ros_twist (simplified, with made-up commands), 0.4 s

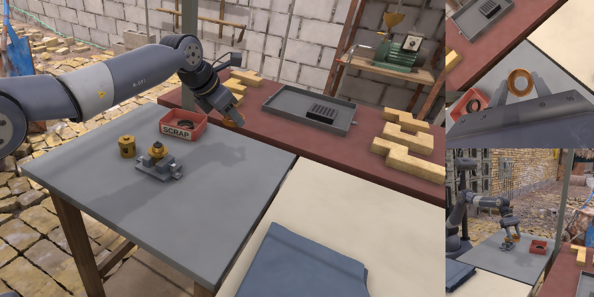R 703 241 162, 64 8 -76, 12 -99 0, 51. Base. Camera 390 -309 500, 39 72 -57, 91 -42 8

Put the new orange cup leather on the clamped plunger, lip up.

twist: {linear: {x: -0.218, y: 0.061, z: 0.004}, angular: {x: 0.00, y: 0.00, z: 0.11}}
gripper: {position: 0.048}
cmd_vel: {linear: {x: 0.000, y: 0.000}, angular: {z: 0.000}}
